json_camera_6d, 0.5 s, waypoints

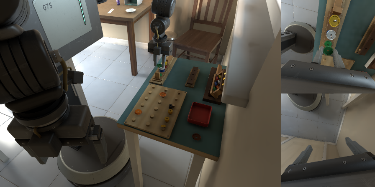R -133 123 347, 5 75 66, 100 -3 -4, 110. L 98 -154 928, 5 75 66, 91 24 -34, 31. Camera 588, -5 -75 -66
{"right": {"position": [-0.133, 0.123, 0.347], "rotation": [0.012, -0.665, 0.746, 0.999, -0.031, -0.043], "gripper": 0.110}, "left": {"position": [0.098, -0.154, 0.928], "rotation": [0.410, -0.620, 0.669, 0.911, 0.237, -0.338], "gripper": 0.031}}

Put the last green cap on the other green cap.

{"right": {"position": [-0.133, 0.123, 0.348], "rotation": [0.012, -0.666, 0.746, 0.999, -0.031, -0.043], "gripper": 0.110}, "left": {"position": [0.099, -0.146, 0.936], "rotation": [0.417, -0.618, 0.666, 0.908, 0.242, -0.343], "gripper": 0.022}}
